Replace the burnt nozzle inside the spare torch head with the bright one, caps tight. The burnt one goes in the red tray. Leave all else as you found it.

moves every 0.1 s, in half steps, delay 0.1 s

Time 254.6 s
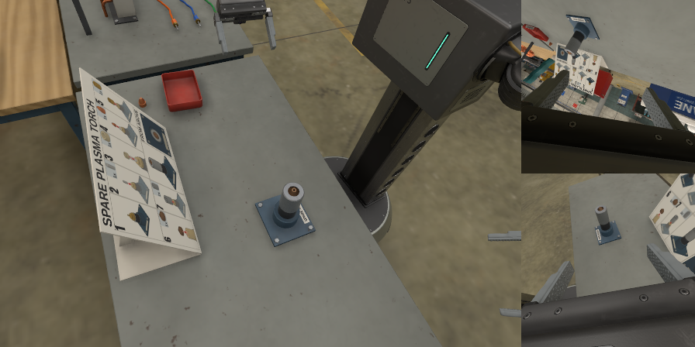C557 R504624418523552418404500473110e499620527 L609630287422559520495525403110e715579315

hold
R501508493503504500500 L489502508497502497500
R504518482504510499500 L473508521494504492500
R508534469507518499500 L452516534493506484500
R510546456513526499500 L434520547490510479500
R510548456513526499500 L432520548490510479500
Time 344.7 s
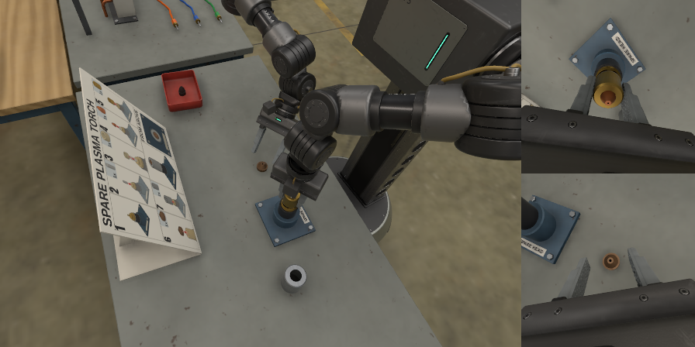C557 R517683382466577446415500553058e497608460 L531669342500600500573500432037e582570321

L501500501500610500500e500504497
L501500501500612500500
L501500501500610500500e500504497
L501500501500612500500
L501500501500612500500e500506497
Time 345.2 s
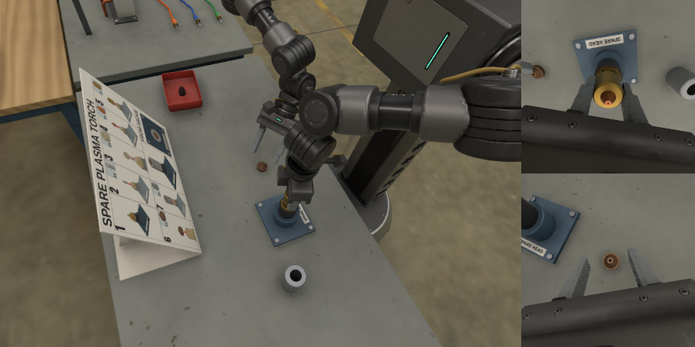C557 R517683382466577446415500553058e497608460 L531669342500600500479500402037e581570321

L501500501500612500500
L501500501500610500500e500500500
L501500501500610500500
L500500500500612500500e501502499
L500500500500610500500
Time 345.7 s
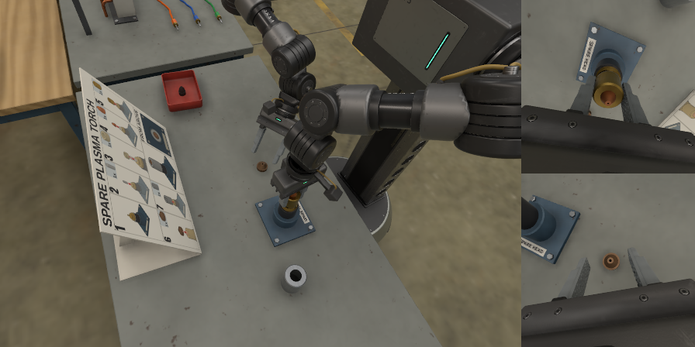C557 R517683382466577446415500553058e497608460 L531670342500600500405500468037e581570321

L500500500500612500500e500494503
L500500500500612500500
L500500500500606500510
L500500500500566500500
L500500500500524500500
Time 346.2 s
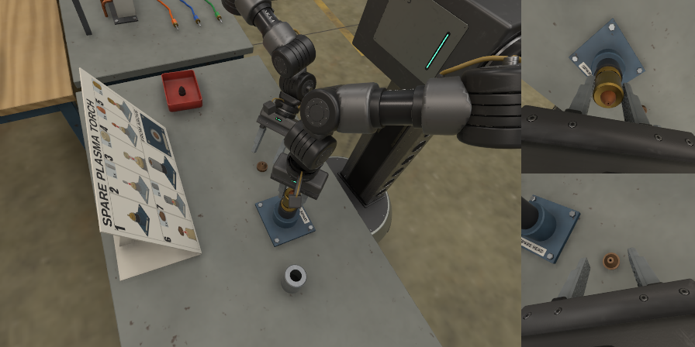C557 R517683382466577446415500553058e497608460 L531670342500600500415500553047e581567323

hold
L500500500500492500500
L500500500500454500500
L500500500500412500500
L500500500500392500500
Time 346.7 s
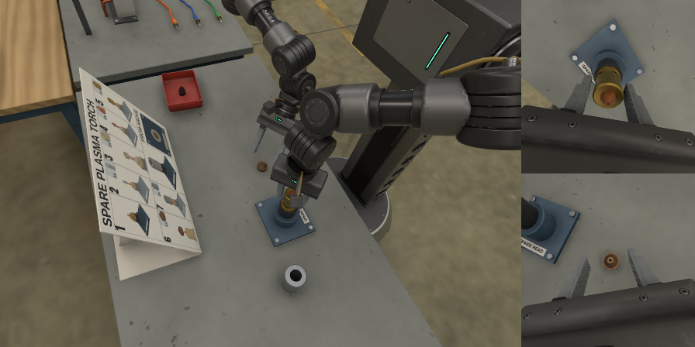C557 R517683382466577446415500553058e497608460 L531670342500600500406500535047e581568322

L500500500500390500500
L500500500500388500500
L501500501500390500500e503516489
L500498500500390500500
L500500500500388500500
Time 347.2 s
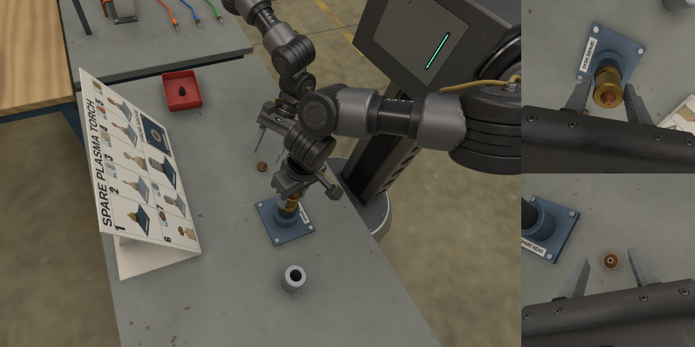C557 R517683382466577446415500553058e497608460 L531669342500600500429500430047e582574318

L500500500500388500500
L500500500499388501500
L501500501500388500500
L501500501500390500500e499500501
L500500500500388500500
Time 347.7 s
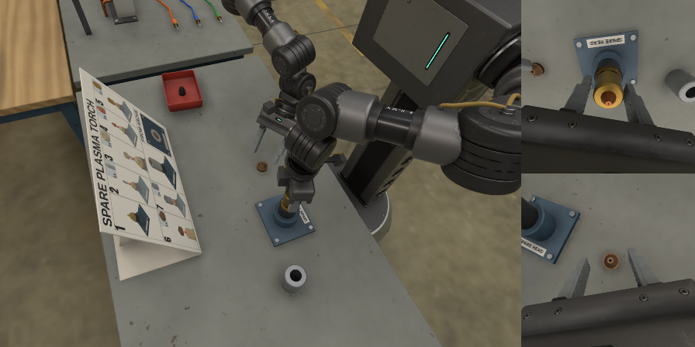C557 R517683382466577446415500553058e497608460 L531670342500600500525500403047e582579316

L500498500500388500500e499502501
L500500500500390500500e499494504
L500500500500390500500
L501500501500388500500e499498501
L501500501500388500500
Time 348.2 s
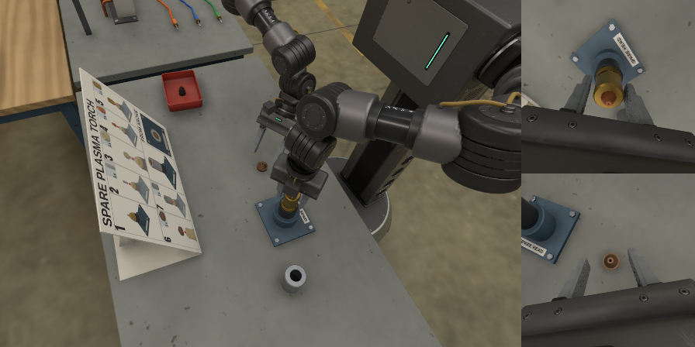C557 R517683382466577446415500553058e497608460 L531670342500600500596500473047e582579316

L500498500500390500500e499500501
L500500500501388499500e500496503
L500500500500390500500e499500501
L500500500500388500500e499498501
L500500500500388500500
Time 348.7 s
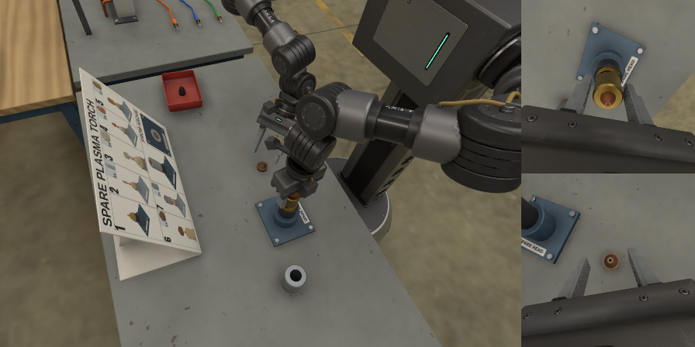C557 R517683382466577446415500553058e497608460 L531670342500600500572500569047e582579316

L500500500500390500500e501496501
L503500500500390500500
L501498501500390500500e501508496
L500500500500388500500e500498500
L500500500500396500500
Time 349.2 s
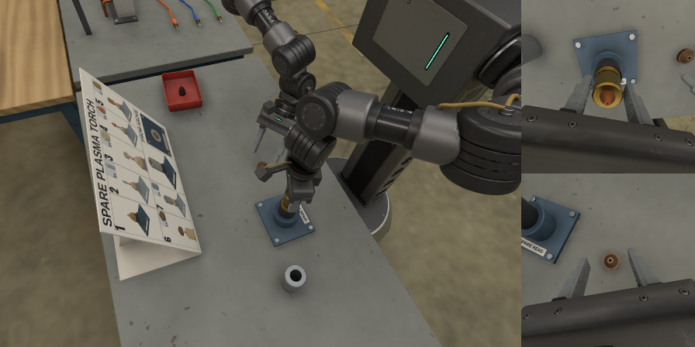C557 R517683382466577446415500553058e497608460 L531670342500600500487500599047e582580315

L500500500500436500500
L500500500500476500500
Le501492501
L500500500500502500460
L501500501500502500460
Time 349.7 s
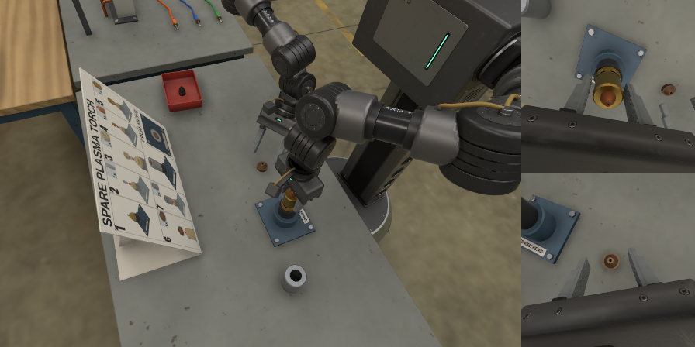C557 R517683382466577446415500553058e497608460 L531670342500600500450500587047e582580316

L501500501500500500460
L500500500500500500460
L500500500500500500490
L500500500500500500490
L500500500500500500490
hold
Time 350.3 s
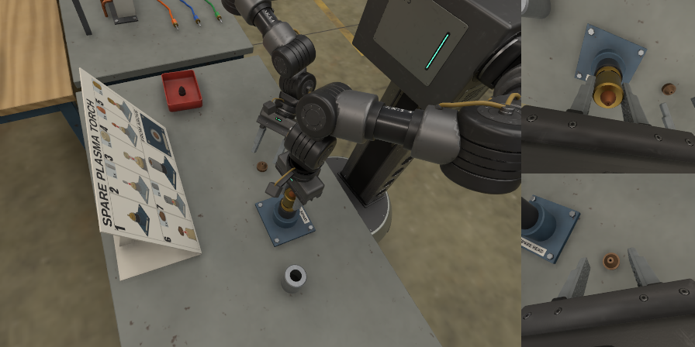C557 R517683382466577446415500553058e497608460 L531670342500600500450500587038e582580316

hold
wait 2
L500500500500546500500
L499500501500594500500
L499500501500612500500e499478510
L499500501500610500500
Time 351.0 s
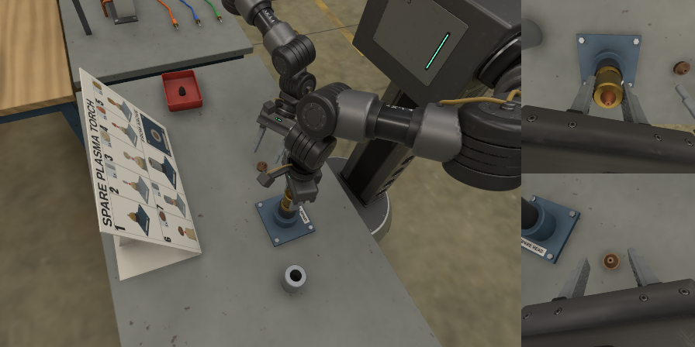C557 R517683382466577446415500553058e497608460 L531670342500600500502500600038e582577317

L499500501500612500500
L499500501500610500500e499476513
L499500501500612500500
L499500501500610500500
L500500503500612500500
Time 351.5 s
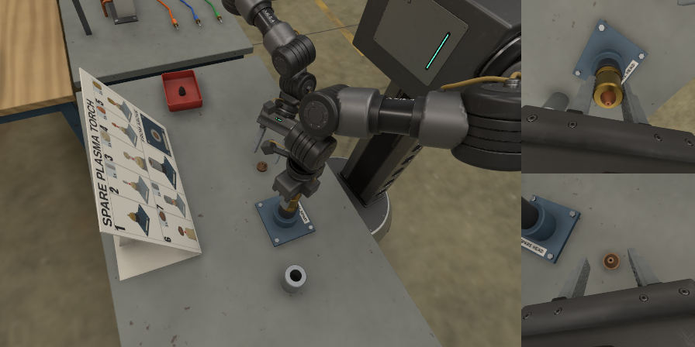C557 R517683382466577446415500553058e497608460 L531670341500600500587500549038e582572319

L500500503500612500500e499492507
L500500503500614500500
L500500503500610500500e500500500
L501500501500612500500
L501500501500612500500e499504499
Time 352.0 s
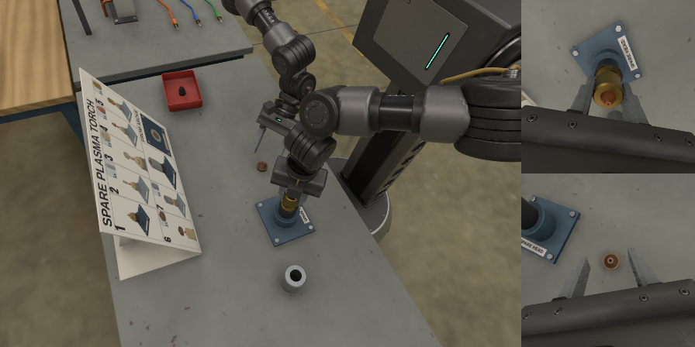C557 R517683382466577446415500553058e497608460 L531670341500600500586500450038e582570321

L501500501500612500500
L501500501500612500500e500506497
L501500501500612500500
L501500501500612500500e500504497
L501500501500612500500
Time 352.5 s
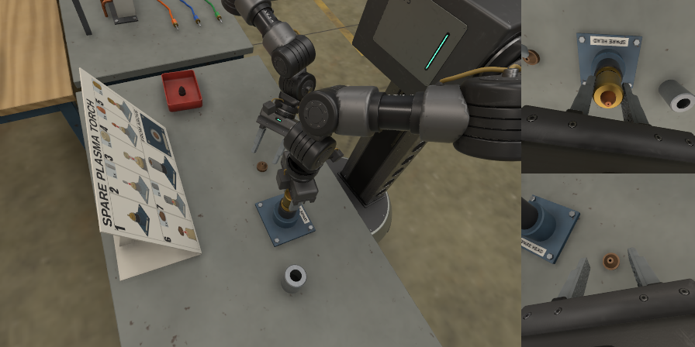C557 R517683382466577446415500553058e497608460 L531670342500600500499500400038e582570321

L501500501500610500500e501500499
L501500501500610500500
L501500501500612500500e501504496
L501500501500610500500
L500500500500610500500e501506496
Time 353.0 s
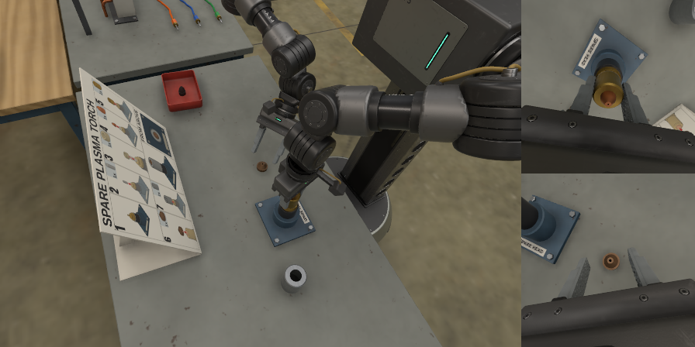C557 R517683382466577446415500553058e497608460 L531670342500600500414500450038e581570321

L500500500500612500500
L500500500500610500500
L500500500500612500500
L500500500500602500510
L500500500500564500500
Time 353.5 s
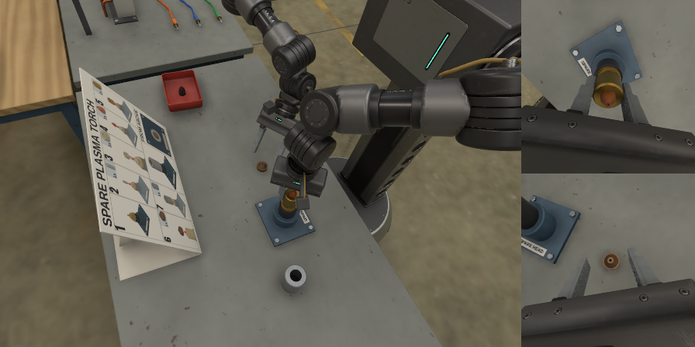C557 R517683382466577446415500553058e497608460 L531670342500600500412500547038e581567323

L500500500500524500500
hold
L500498500500492500500
L500498500500456500500
L500500500500420500500
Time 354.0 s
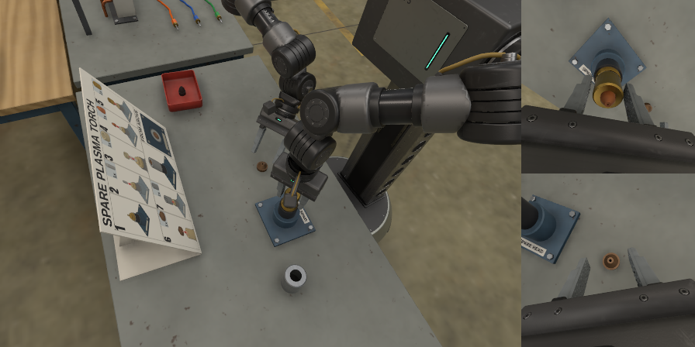C557 R517683382466577446415500553058e497608460 L531670342500600500414500551048e581566323

L501502499500402500500
L500500500500400500500
L500500500500400500500
L500498500500400500500
L501500501500400500500
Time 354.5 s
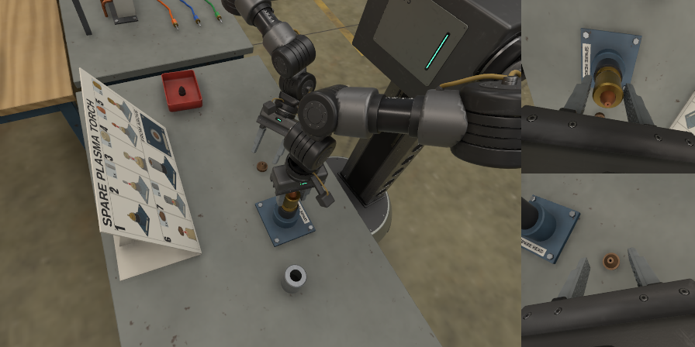C557 R517683382466577446415500553058e497608460 L531670342500600500410500456048e582573319

L500500500500400500500
L500500500500400500500e500512494
L500500500500398500500
L500500500500400500500
L500500500500400500500
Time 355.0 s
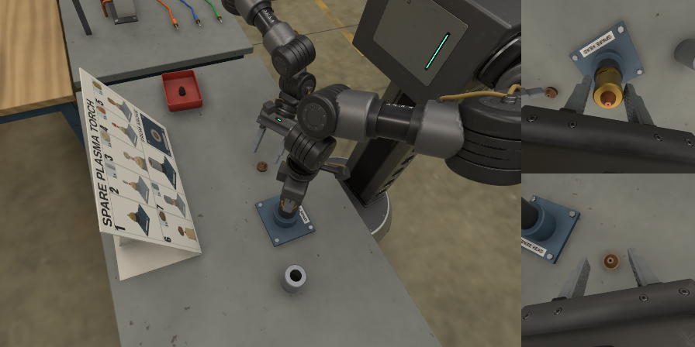C557 R517683382466577446415500553058e497608460 L531670342500600501483501401048e582578316

L500500500499400499500e499514496
L501500501499406499500e497500503
L500500503500442500500
hold
hold
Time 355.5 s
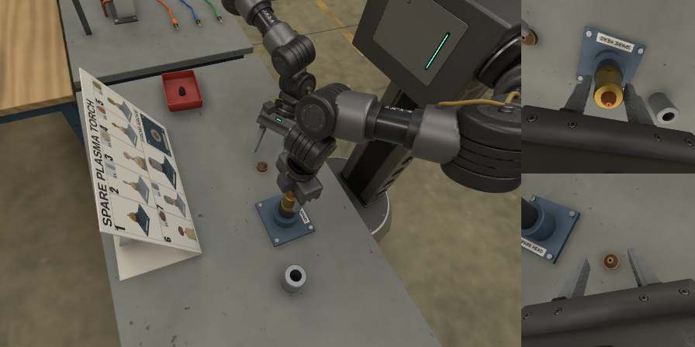C557 R517683382466577446415500553058e497608460 L531670342500600500545500411048e582579316

L501500499500500500460
L501500499500500500460
L500498500500500500460
hold
L500500500500500500463
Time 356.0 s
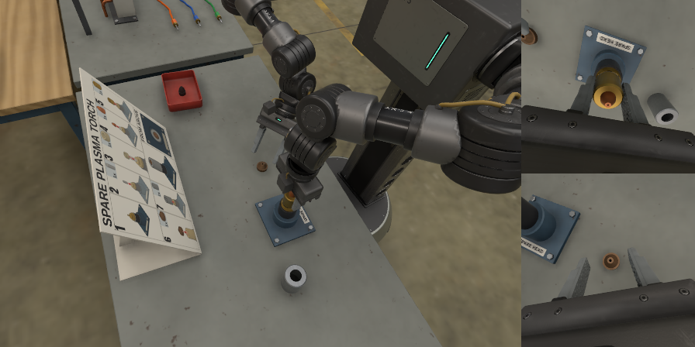C557 R517683382466577446415500553058e497608460 L531670342500600500545500411037e582579316

hold
L500500500500508500500
L500500500500544500500e499484507
L500500500500582500500
L500500500500600500500
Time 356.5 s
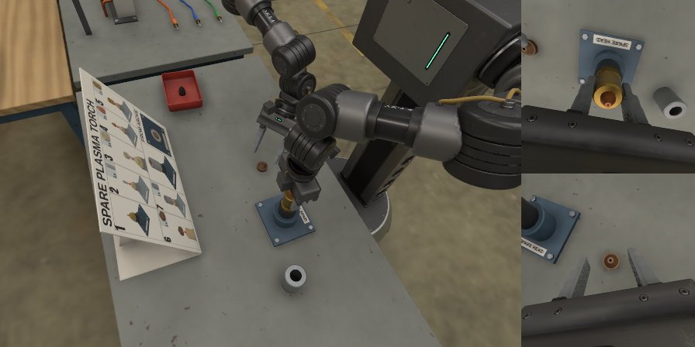C557 R517683382466577446415500553058e497608460 L531670342500600500515500401037e582577317

L500500500500602500500
L500500500500602500500
L499500501500604500500
L499500501500604500500e500476514
L499500501500604500500
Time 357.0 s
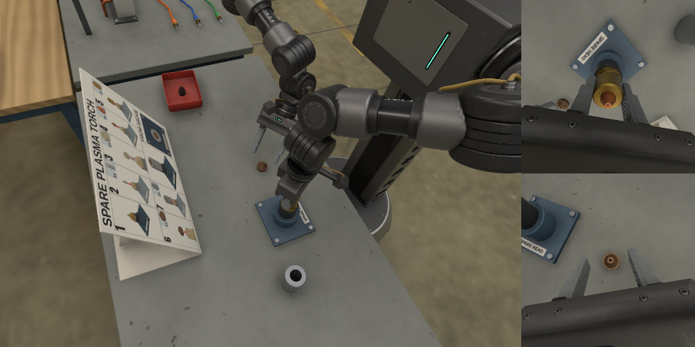C557 R517683382466577446415500553058e497608460 L531670342500600500428500431037e581572320

L499500501500604500500e501490504
L501500501500604500500
L501500501500596500500
L500500503500584500500
L500498500500562500500
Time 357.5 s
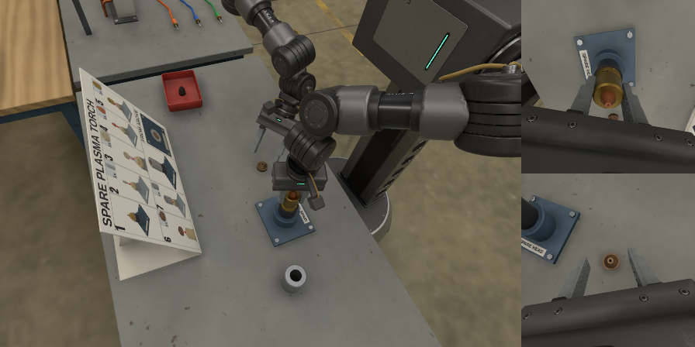C557 R517683382466577446415500553058e497608460 L531670342500600499401500511037e581568322

L500498500501544501500
L499500499500524500500
L500500500
hold
hold
L500500500500502500514
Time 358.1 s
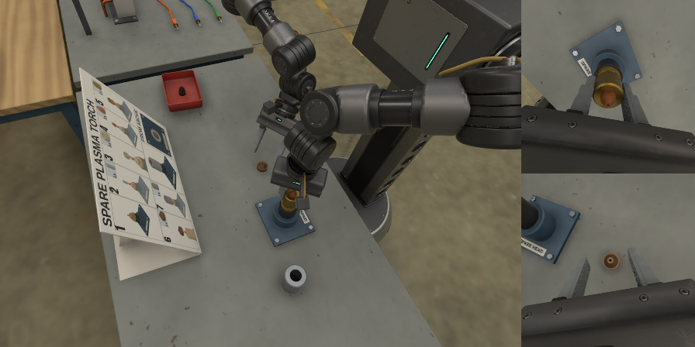C557 R517683382466577446415500553058e497608460 L531670342500600500405500530038e581567323

hold
hold
hold
R499510499500500500496 L500486500
R497530494 L500466500
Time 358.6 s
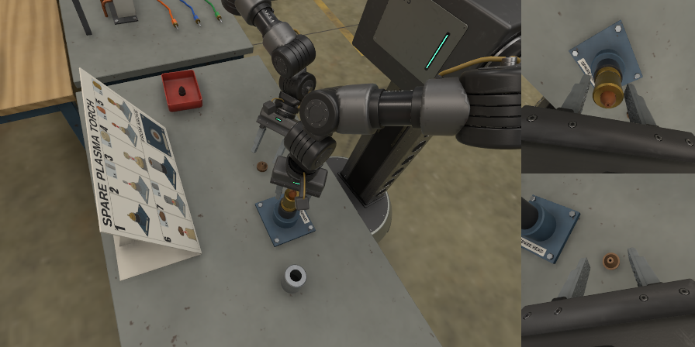C557 R517684382466577446415500553058e497609460 L531669342500600500405500531052e581567323

R496544493500500500491 L501442499500498500500
R496546493 L500424494
R497534494 L501430470500488500500
R497516497 L503464438501476499500
R499504499500500500460 L504492411501466499503
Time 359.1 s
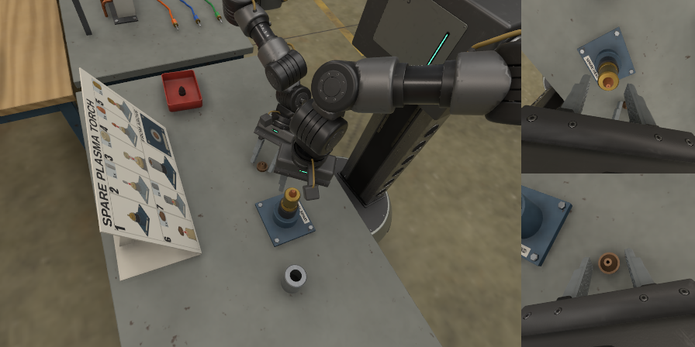C557 R516693380466577446415500553049e497617461 L531654335500600500403500522052e588558322

R500500497500500500460 L503510401500462500500e518534456
R501500499500500500465 L503526404500464500512e513546456
L503544409500466500500
L501556417499468501511e501558467
L501566425499470501500e500568469
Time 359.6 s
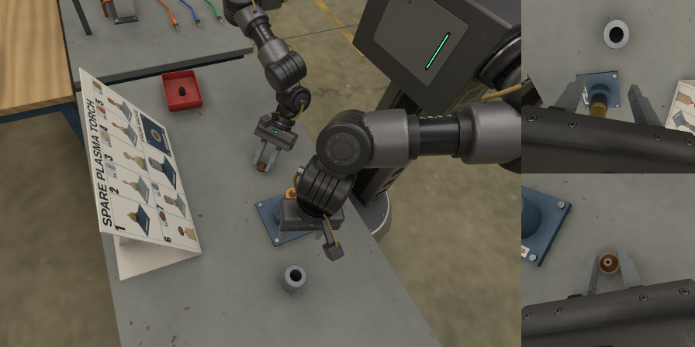C557 R516693380466577446415500553030e497617461 L532662310500600501401500489075e591570311

L503562438500476500505e496558479
L503550452499482499500e497540489
L501528473497490500500e497524494
L500512492
L499500499
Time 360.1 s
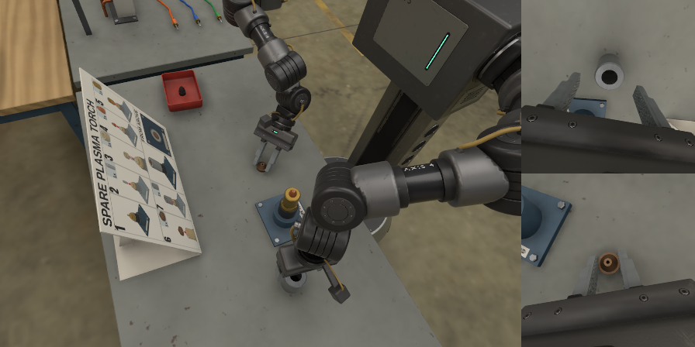C557 R516693380466577446415500553030e497617461 L533674299500600500403500475080e590580308

hold
hold
R500480500 L499500501500452500500
R501458499e497460489 L499500501500406500500
R503434494500498500500e499438484 L503500500500390500500
R507418487 L503500500500390500500
